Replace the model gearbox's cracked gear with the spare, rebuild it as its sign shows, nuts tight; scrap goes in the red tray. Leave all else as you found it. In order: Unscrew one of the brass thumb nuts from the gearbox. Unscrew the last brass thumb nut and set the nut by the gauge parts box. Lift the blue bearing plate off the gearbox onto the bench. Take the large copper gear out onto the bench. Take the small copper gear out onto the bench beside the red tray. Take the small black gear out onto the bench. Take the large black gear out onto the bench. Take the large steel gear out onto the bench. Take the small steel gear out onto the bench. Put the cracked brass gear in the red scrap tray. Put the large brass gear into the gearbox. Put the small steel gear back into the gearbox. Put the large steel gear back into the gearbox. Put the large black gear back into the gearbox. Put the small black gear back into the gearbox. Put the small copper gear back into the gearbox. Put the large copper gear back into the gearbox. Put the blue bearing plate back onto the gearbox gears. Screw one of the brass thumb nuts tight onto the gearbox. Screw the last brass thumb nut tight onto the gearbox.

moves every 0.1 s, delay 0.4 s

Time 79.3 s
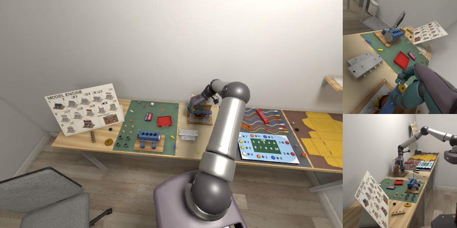C551 R543690410500600500401500485026t515528624i524566625m506570626r490540566l479539560e561590345

R512499508t491501500m500501500
Rt490503500
Rt493504499
hold
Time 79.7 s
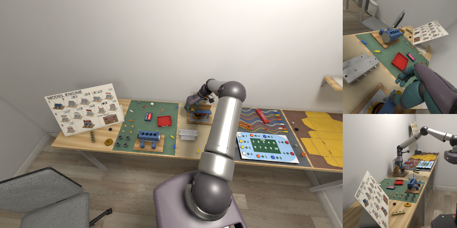C551 R537690413500600499401500485026t523525624i524566625m506566625r490540566l479539560e558590347

R501499498
Rt500502500
hold
Rt502501500
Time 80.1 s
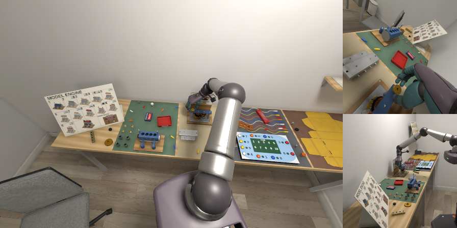C551 R539690414500600500401500485024t512527624i524566625m506566626r490540566l479539560e559593347

R503499505
R508498516t503501500
R509498515t502500500
R504498500t501499500
R505499481i499495499
R512499467i499494499e510469487
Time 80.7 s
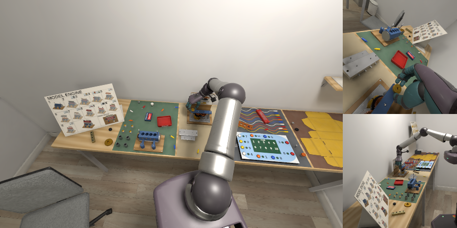C551 R540690415500600500401500485023t513528624i524566625m506567626r490540566l479539560e559593347

R504499466i499493499e507469487
R481499475i499494499
R472499493i500499500m500493498
R482499513i500502500
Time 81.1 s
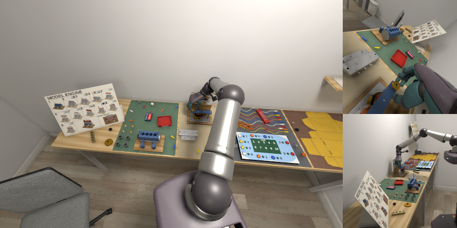C551 R542690415500600500401500485026t514528624i524570626m506567626r490540566l479539560e559595347

R492500525m500499499
R489500530t499500500m500501500
R494499530t493500500
R513499526t490505499
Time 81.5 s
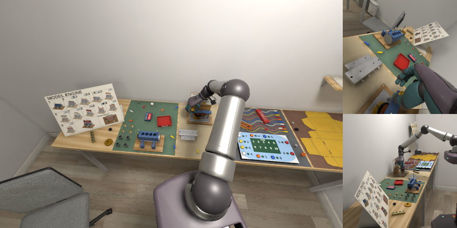C551 R537689409500600500401500485022t515528624i523564625m506566625r490540566l479539560e559587345

R525499510t493510498
R522499488t499503499
R513498470t502500500
R513498460
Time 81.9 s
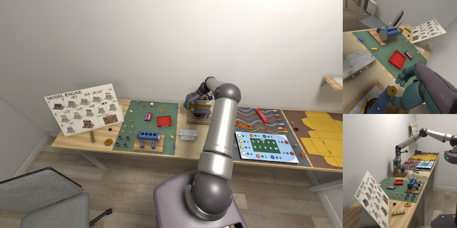C551 R535690418500600500401500485029t516522625i523566625m506566625r490540566l479539560e555595349

R504499463
R481500475i500495500
R471500493i500499500m501493498
R481499512
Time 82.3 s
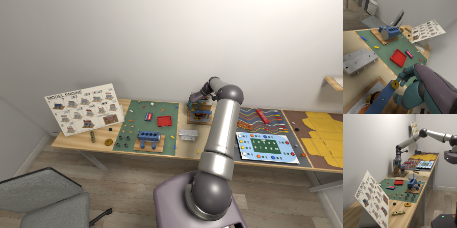C551 R542690415500600500401500485026t514528624i523571626m506567625r490540566l479539560e559596348

R492500524m500499500
R488500530
R494499530t494501500
R513500526t490506499
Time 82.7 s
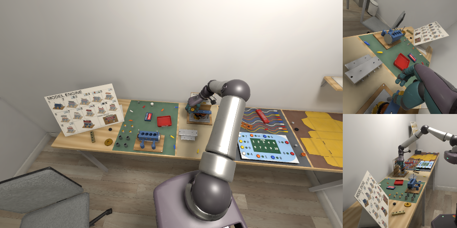C551 R537689409500600500401500485024t515527624i523566625m506566625r490540566l479539560e560587345

R526500510t493510498
R522499488t499504499
R513498470t502500500
R512498460
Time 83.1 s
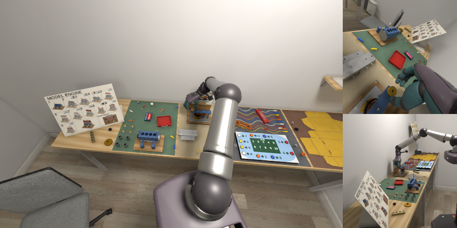C551 R535690418500600500401500485029t516522625i523566625m506566625r490540566l479539560e556595349

R504499463i501495499e507467487
R481499475i500495499e494475494
R472500493i500499500
R481499513
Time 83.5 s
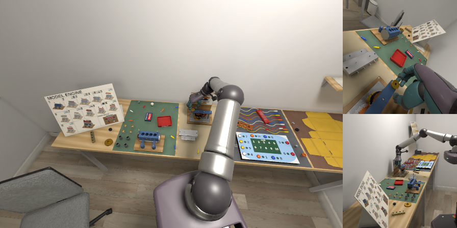C551 R542690415500600500401500485026t514528624i523571626m506566625r490540566l479539560e559596348

R492500525i500501500
R489500530
R494499530t493500500
R513499526t490505499
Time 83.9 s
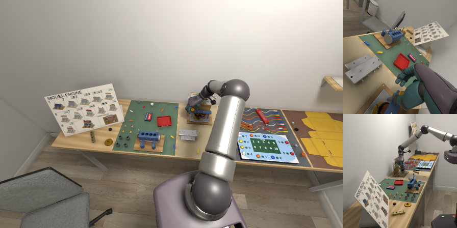C551 R537690409500600500401500485024t515527624i524566625m506566625r490540566l479539560e559587345

R525500510t493510499
R521499488t499503500
R512498470t502501500
R513498460t502499500i500499500
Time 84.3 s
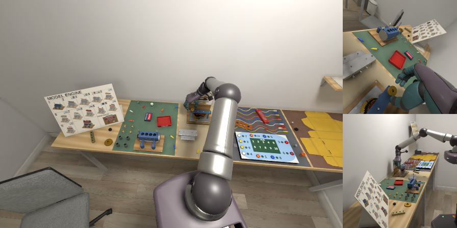C551 R535690418500600500401500485029t516522625i524566625m506566625r490540566l479539560e555595349

R504499463i500495500
R481500475t501499500
R470500494i500499500
R477499516
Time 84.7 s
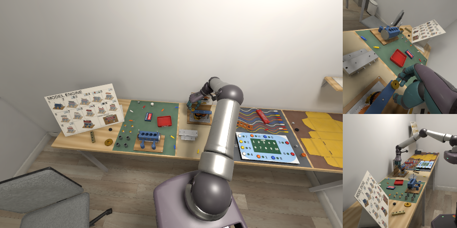C551 R542690415500600500401500485026t514528624i524571626m506566625r490540566l479539560e558596348

R495499523
R509499516t498501500
R512499508t491502500
Rt490504499
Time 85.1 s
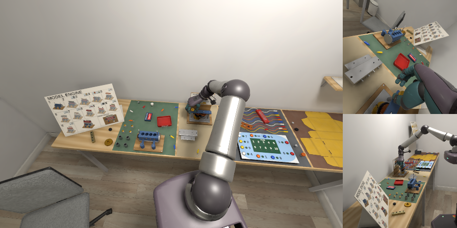C551 R537690409500600500401500485024t515527624i524566626m506566625r490540566l479539560e559587345

Rt493504499
Rt497503499
hold
Rt500502500
